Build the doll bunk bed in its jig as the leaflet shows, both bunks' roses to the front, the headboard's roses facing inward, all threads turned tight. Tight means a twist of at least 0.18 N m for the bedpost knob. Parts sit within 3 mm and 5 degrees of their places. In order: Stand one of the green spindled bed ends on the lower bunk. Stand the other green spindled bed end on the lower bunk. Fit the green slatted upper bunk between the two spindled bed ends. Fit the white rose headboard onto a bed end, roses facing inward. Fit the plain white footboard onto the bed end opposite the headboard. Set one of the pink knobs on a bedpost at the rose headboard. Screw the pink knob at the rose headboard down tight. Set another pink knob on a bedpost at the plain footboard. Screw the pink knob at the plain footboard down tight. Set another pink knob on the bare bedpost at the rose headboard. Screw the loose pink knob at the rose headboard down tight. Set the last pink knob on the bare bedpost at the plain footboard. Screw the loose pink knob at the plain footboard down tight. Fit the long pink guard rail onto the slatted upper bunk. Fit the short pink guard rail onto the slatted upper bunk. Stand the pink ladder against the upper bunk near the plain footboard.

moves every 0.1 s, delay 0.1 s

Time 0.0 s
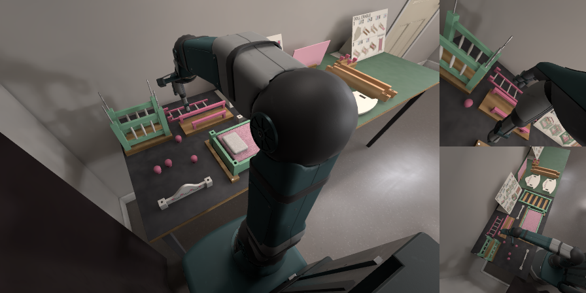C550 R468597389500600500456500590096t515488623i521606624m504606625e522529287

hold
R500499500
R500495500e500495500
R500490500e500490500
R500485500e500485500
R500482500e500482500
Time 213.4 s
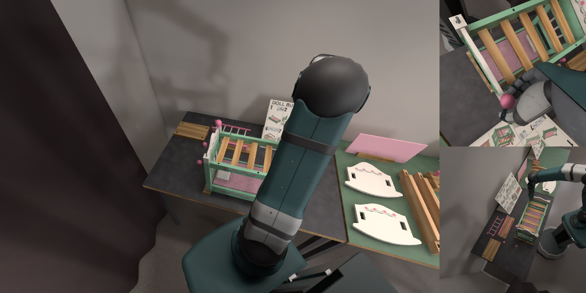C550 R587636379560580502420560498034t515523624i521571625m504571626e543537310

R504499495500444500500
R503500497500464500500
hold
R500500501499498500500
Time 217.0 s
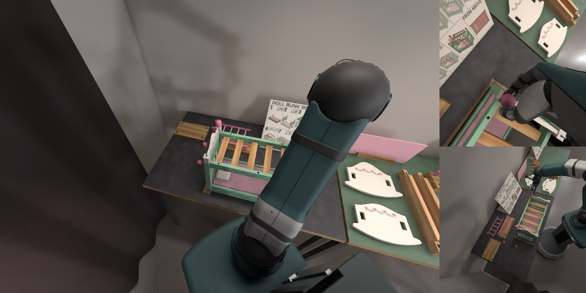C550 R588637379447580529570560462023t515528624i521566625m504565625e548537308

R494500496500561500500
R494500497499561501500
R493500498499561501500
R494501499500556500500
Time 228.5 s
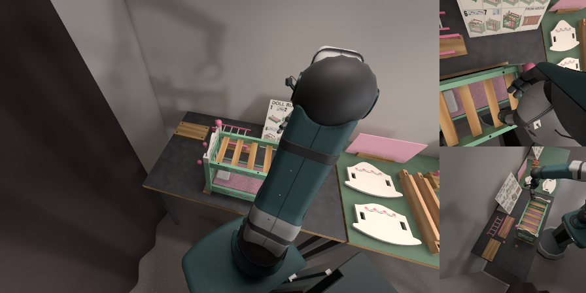C550 R564625374440575471571566523038t515521624i521573625m504574625e540534305

R476501495497467505500
R478502496497468505500
R480502496498470505500
R484501497498475504500
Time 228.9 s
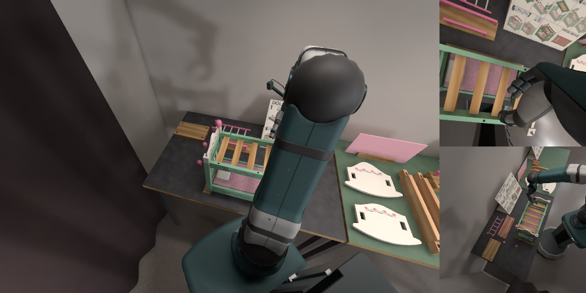C550 R554625371456569443549572549038t515521624i521573625m504574625e537534306

R490501497498482503500
R495501498499489502500
R499500499
hold
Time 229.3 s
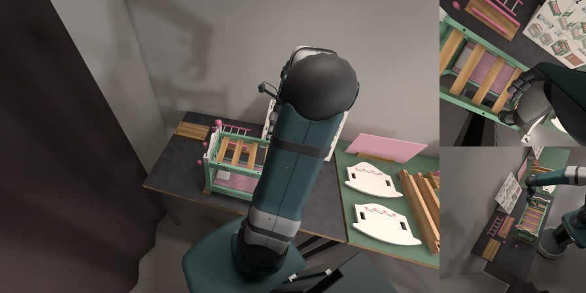C550 R550626370468567433533574558038t515521624i521573625m504574625e536535308

hold
hold
B504500500
B515500500
B526500500
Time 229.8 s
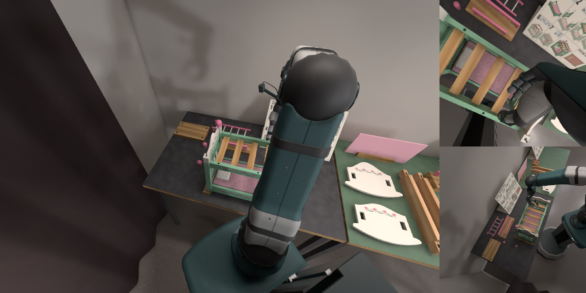C550 R550625370468567433533574558038t515521624i521573625m504574625e536535308

B529500499
B519500498
hold
hold
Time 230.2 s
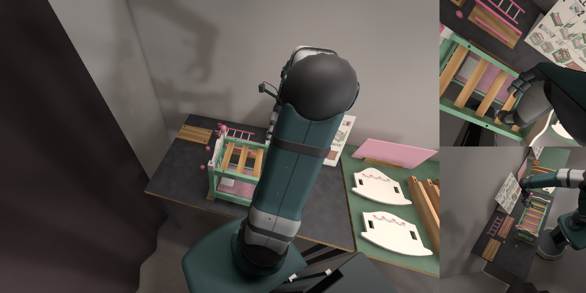C550 R550626369468567433533575558038t515521624i521573625m504574625e537535306

hold
hold
hold
hold
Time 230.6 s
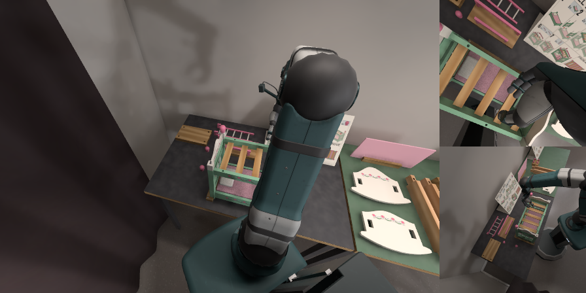C550 R550626370468567433533574558038t515521624i521573625m504574625e536535308

hold
hold
hold
hold
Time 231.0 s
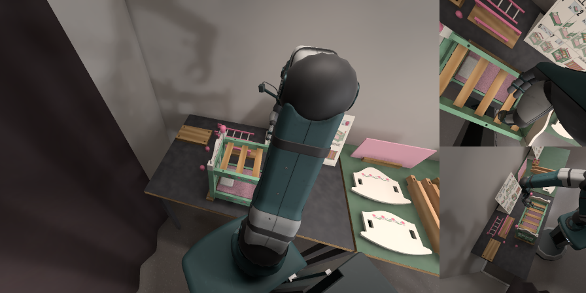C550 R550626370468567433533574558038t515521624i521573625m504574625e536535308

R493499500499492501500t500498500i500502500m500502500
R486498501499483503500
R479497502498474505500
R476497502498469506500
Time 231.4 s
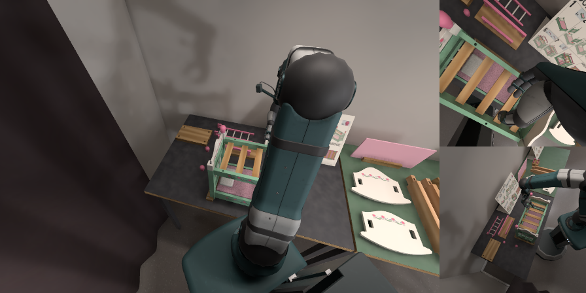C550 R548625370472566430528575560040t515520624i521574625m504575625e535535309

R474497502497467507500
R474496504497466507500
R475496505497465507500
R476496506497466508500
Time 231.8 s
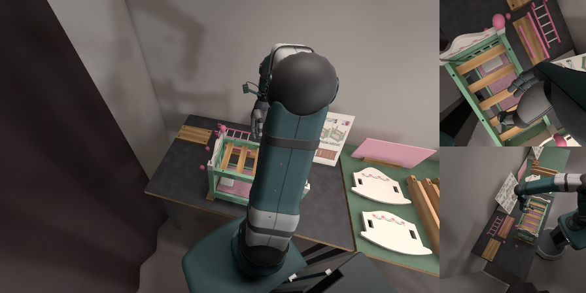C550 R537624371504562422488578561042t514519624i521575625m504576625e531536313

R477497507496466508500
R476497508495466508500
R476498509495466508500
R475498511495466509500
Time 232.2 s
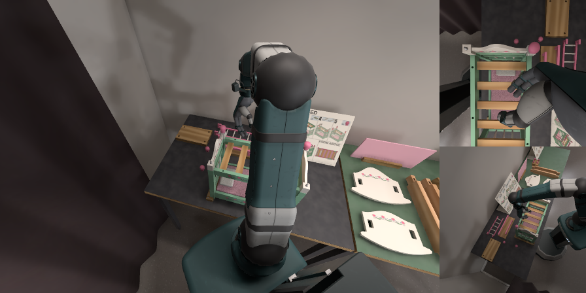C550 R528622374536560429453578542042t514519624i521575625m504576625e526538318

R475499512495466509500
R474499513495467509500
R473500513494467509500
R471501514494466510500
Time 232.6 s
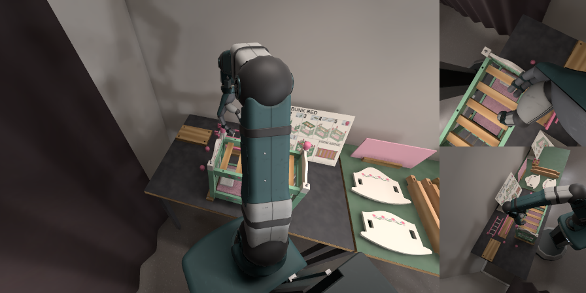C550 R517621380559562448430572507042t514519624i521575625m504576625e520542324

R470504515494466510500
R469507515493467510500
R469511514492467510500
R469516513493467511500
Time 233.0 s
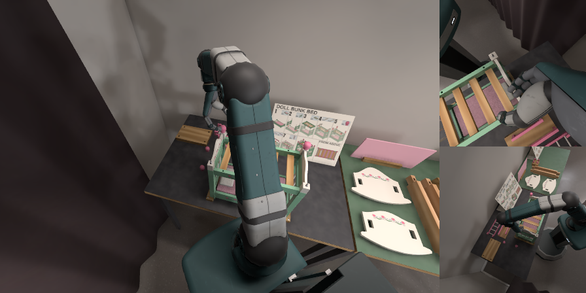C550 R506622386568567471427561470042t514519624i521575625m504576625e512549331

R470524512493467512500
R473531510492468512500
R478541508491469512500
R482550506491469513500
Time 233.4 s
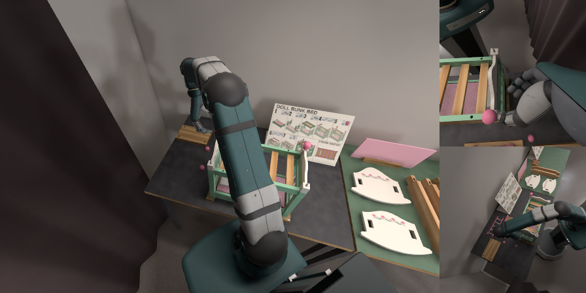C550 R492633393563578498445542428042t515519624i521575625m504576625e504557337

R485557504490470514500
R487562502490470514500
R489564501489472514500
R491564499489473513500
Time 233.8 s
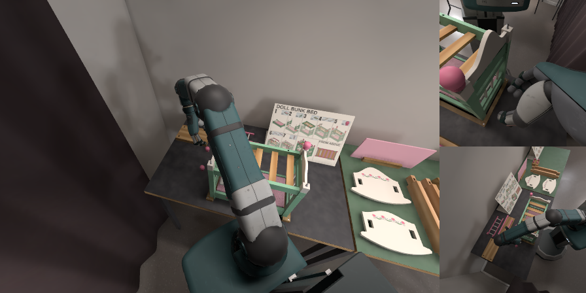C550 R484656395545589510476522405042t515519624i521575625m504576625e497569344

R491564498490475513500
R491564498491476513500
R491562498491479512500
R493556498493483510500
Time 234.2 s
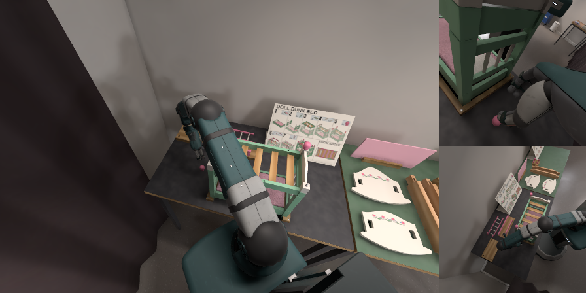C550 R479684395524597508510506401042t515519624i521575625m504576625e493585351

R495544498496489507500
R498531498498494504500
R499516499
hold
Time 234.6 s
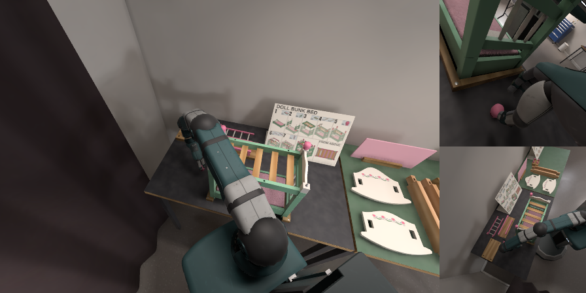C550 R477703394512599503528500404042t515519624i521575625m504576625e490599354

hold
R500499500500500500500
hold
hold
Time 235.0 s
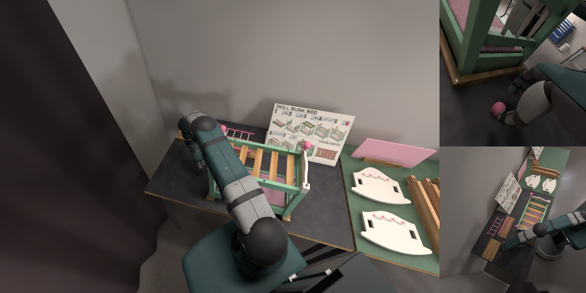C550 R477704394512599503528500404042t515519624i521575625m504576625e490600354

R501512501
R501524501
R501526501
R500519501
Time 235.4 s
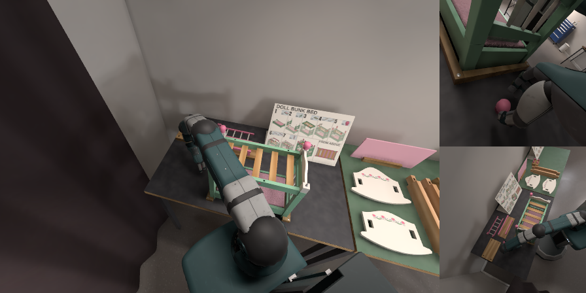C550 R477711394512599503528500404042t515519624i521575625m504576625e490605354

R500510500
hold
R500500500
hold
Rt501505501i500495500m500495500
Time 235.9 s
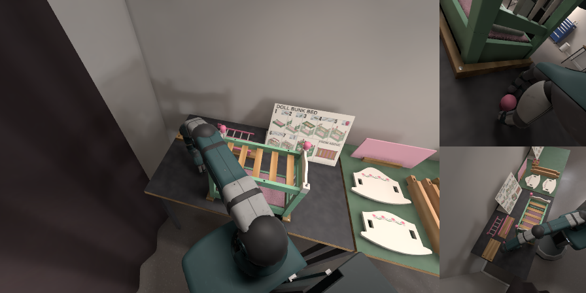C550 R477715394512599503528500404042t515519624i521575625m504576625e490610355

hold
Ri500495500m500495500
Rt500505500i500495500m500495500
Rt500506500i500495500m500495500
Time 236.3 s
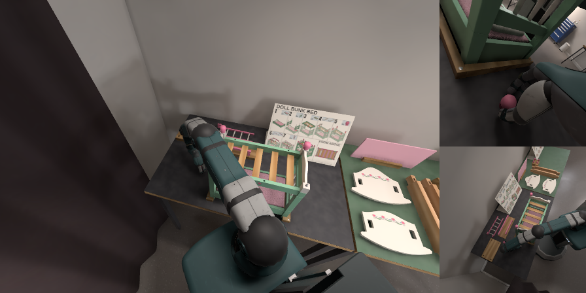C550 R477715394512599503528500404032t515524625i521570625m504570625e490610355

Ri500495500m500495500
Rt500506500i500495500m500495500
Rt500500499i500499500m500495500
Rt500504498i500498499m500499499
